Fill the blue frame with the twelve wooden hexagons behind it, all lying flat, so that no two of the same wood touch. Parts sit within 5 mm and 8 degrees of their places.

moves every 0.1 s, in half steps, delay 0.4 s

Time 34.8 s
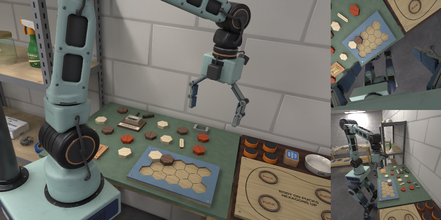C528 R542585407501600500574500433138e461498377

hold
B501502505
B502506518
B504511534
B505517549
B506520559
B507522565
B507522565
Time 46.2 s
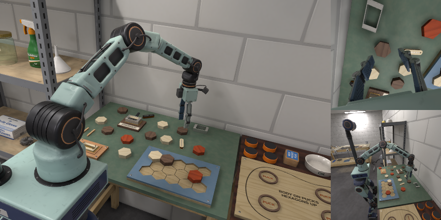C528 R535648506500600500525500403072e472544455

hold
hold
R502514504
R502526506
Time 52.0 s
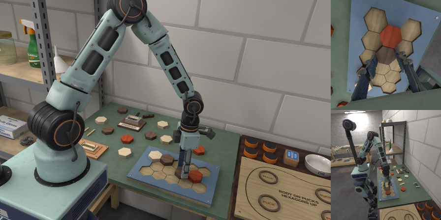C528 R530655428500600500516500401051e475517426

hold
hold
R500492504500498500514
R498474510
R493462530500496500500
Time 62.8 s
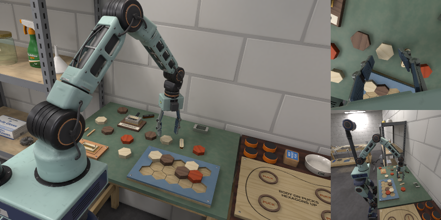C528 R516651486500600500594500534072e471523438

R500512500
R498524498
R498528498
R498522500500498500491
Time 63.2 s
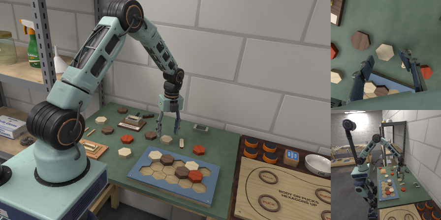C528 R516652486500600500594500535072e471524438

R500512502
R500506502
R500504500
hold
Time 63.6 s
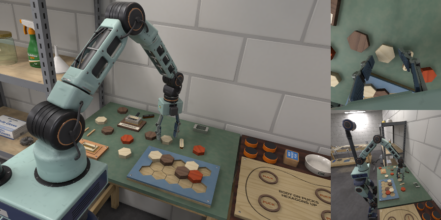C528 R515657486500600500594500535072e472525440

hold
R500500500500500500480
hold
hold
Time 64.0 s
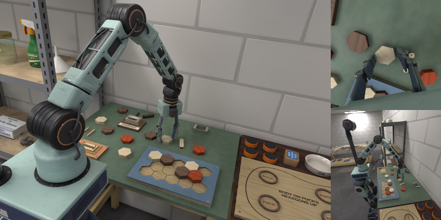C528 R515658486500600500593500536063e473526441

hold
R500496498
R502480492500502500500
R505464478500506500500
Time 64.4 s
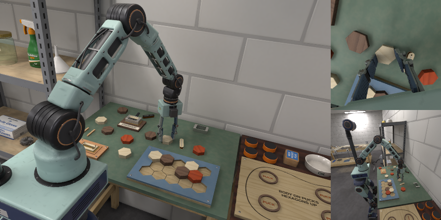C528 R515658486500600500593500536051e473527441

R511456452500512500500
R518454429500520502500
R521460413500526502500
R521470409498526500500
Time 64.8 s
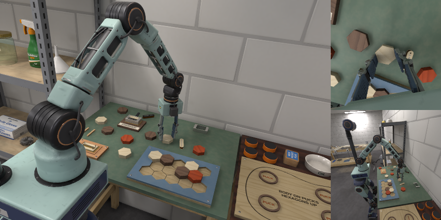C528 R516655485500600500594500535051e472525439

R523478407498526500500
R525484405498526500500
R525488405500524502500
R523492405500524502500
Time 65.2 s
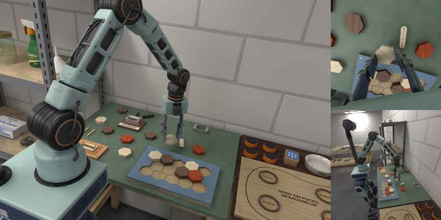C528 R519646469500600501598500520051e470517429

R523496405498526500500
R523500403498526500500
R523508405498524500500e511496478
R523514409498524500500e516500484
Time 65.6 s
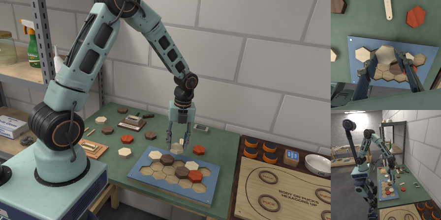C528 R524643447500600501600500500051e470511419

R518520427498526500500e520506489
R516526444500524500500e522510493
R507524468500518500500e518510501
R502520484498510500500e512508504
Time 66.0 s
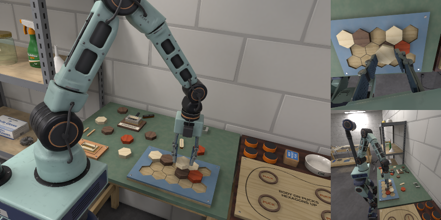C528 R529644426500600501598500481051e472509412

R502510496498504498500e506504504
hold
hold
hold
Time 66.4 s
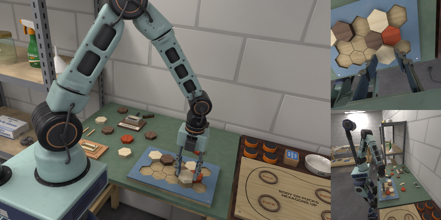C528 R532649415500600501594501465051e476511410

R500502500
R498504500
R498508500
R500510500
R500510500
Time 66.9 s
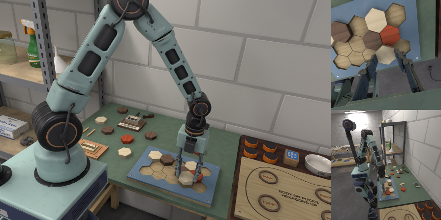C528 R532650415500600500594500465051e477511410

R500510500
R500510500
R500512500
R500512500
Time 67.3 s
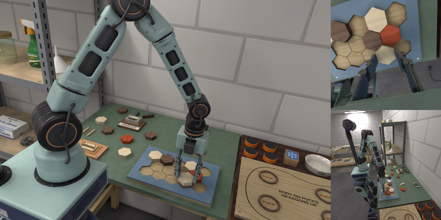C528 R532651415500600500594500465051e478512411

R500510500
R500508500
hold
hold
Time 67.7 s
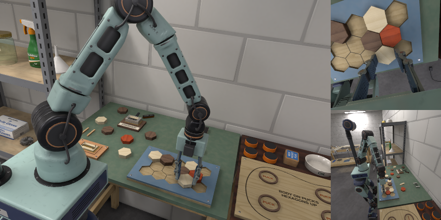C528 R532654415500600500594500465051e480513411

R500502500500500500510
R500502500500500500507
R500500500
hold
